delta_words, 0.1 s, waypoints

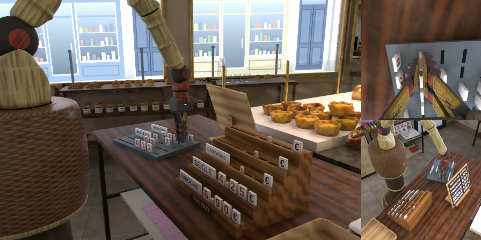R -3 420 1309, 0 100 0, -73 0 -68, 5. Base. Camera 473, -1 25 97, 100 2 0

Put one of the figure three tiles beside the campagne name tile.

R up 60 near 10 tipaway 0 close 5 B500500500
